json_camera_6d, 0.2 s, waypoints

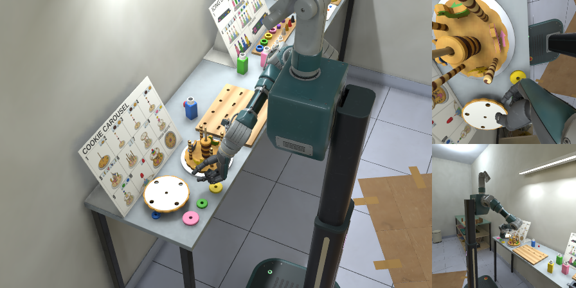R -62 110 1919, -89 45 9, 39 64 66, 13, tips 15 27 125, 15 66 126, 7 44 74, -10 40 66, -21 39 59. Base. Camera 1530, -2 -70 -72
{"arm": {"position": [-0.062, 0.110, 1.919], "rotation": [-0.241, -0.626, 0.741, 0.390, 0.637, 0.665], "gripper": 0.013, "thumb": [0.015, 0.027, 0.125], "index": [0.015, 0.066, 0.126], "middle": [0.007, 0.044, 0.074], "ring": [-0.010, 0.040, 0.066], "little": [-0.021, 0.039, 0.059]}, "base": [0.000, 0.000, 0.000]}

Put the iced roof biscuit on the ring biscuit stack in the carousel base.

{"arm": {"position": [-0.069, 0.131, 1.930], "rotation": [-0.400, -0.648, 0.649, 0.362, 0.539, 0.761], "gripper": 0.013, "thumb": [0.015, 0.027, 0.125], "index": [0.015, 0.066, 0.126], "middle": [0.006, 0.044, 0.073], "ring": [-0.010, 0.040, 0.066], "little": [-0.021, 0.039, 0.059]}, "base": [0.000, 0.000, 0.000]}
